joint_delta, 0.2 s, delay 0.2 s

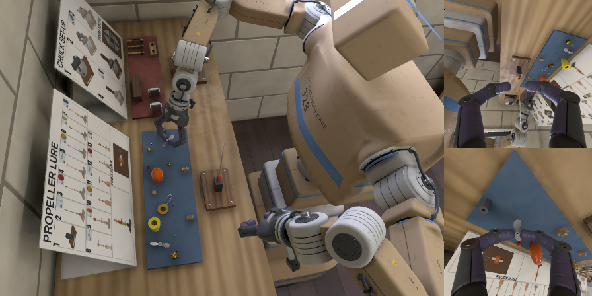R joints 102 21 -110 92 -54 -3 31, 495 -117 41, 29 24 -92, -65 76 -1, 7, tips 0 -13 130, 0 11 130. L joints 118 68 -83 131 -73 32 1, 316 239 215, 12 -49 -86, 97 24 0, 22, tips 0 20 130, 0 -19 130. Torso joints 446. Base. Camera 507 486 944, -17 -52 -84, -98 20 8

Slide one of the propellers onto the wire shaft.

R596462551553439579544493t500501499i500498499 L502499501499499502501501t500500500i500500500 T498 B500500500
